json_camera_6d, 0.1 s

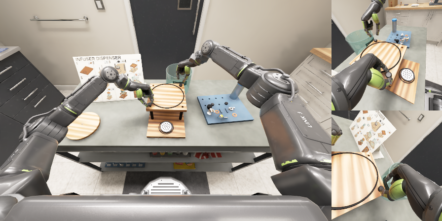R 94 -192 672, -12 69 72, -70 -57 43, 14, tips 15 26 124, 15 67 126, 6 43 74, -10 40 66, -21 39 59. L -86 -40 587, 33 83 45, -73 53 -43, 8, tips 15 -30 124, 15 -61 125, 7 -45 63, -10 -43 56, -22 -42 51. Base. Head 0 52. Camera 602, 0 -62 -79
{"right": {"position": [0.094, -0.192, 0.672], "rotation": [-0.705, 0.448, -0.549, -0.699, -0.572, 0.430], "gripper": 0.014, "thumb": [0.015, 0.026, 0.124], "index": [0.015, 0.067, 0.126], "middle": [0.006, 0.043, 0.074], "ring": [-0.010, 0.040, 0.066], "little": [-0.021, 0.039, 0.059]}, "left": {"position": [-0.086, -0.040, 0.587], "rotation": [0.590, 0.188, -0.785, -0.735, 0.528, -0.426], "gripper": 0.008, "thumb": [0.015, -0.030, 0.124], "index": [0.015, -0.061, 0.125], "middle": [0.007, -0.045, 0.063], "ring": [-0.010, -0.043, 0.056], "little": [-0.022, -0.042, 0.051]}, "base": [0.000, 0.000, 0.000], "head": [0.001, 0.899]}

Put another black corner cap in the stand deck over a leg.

{"right": {"position": [0.094, -0.192, 0.672], "rotation": [-0.705, 0.448, -0.550, -0.699, -0.572, 0.430], "gripper": 0.014, "thumb": [0.015, 0.026, 0.124], "index": [0.015, 0.067, 0.126], "middle": [0.006, 0.044, 0.074], "ring": [-0.010, 0.040, 0.066], "little": [-0.021, 0.039, 0.059]}, "left": {"position": [-0.085, -0.035, 0.596], "rotation": [0.591, 0.187, -0.785, -0.734, 0.529, -0.426], "gripper": 0.000, "thumb": [0.016, -0.039, 0.122], "index": [0.017, -0.052, 0.123], "middle": [0.007, -0.045, 0.063], "ring": [-0.010, -0.043, 0.056], "little": [-0.022, -0.042, 0.051]}, "base": [0.000, 0.000, 0.000], "head": [0.000, 0.898]}
